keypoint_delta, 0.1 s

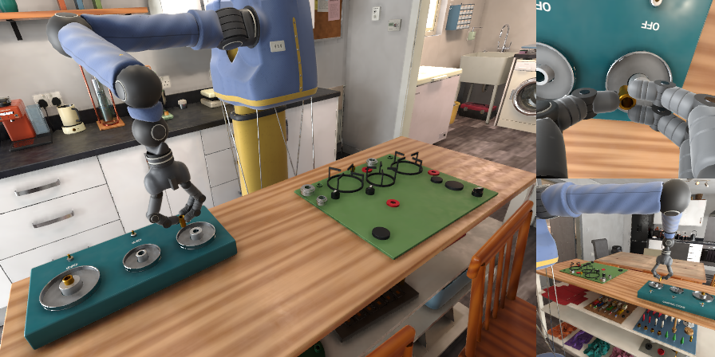R -267 460 660, 5 100 6, 78 -8 61, 8, tips 0 -18 158, 15 11 160, -15 14 160. Base. Camera 584, -3 47 88, 100 7 0

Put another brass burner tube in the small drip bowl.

R455502468504499503492500494t500506498i500496498m500491495 B500500500
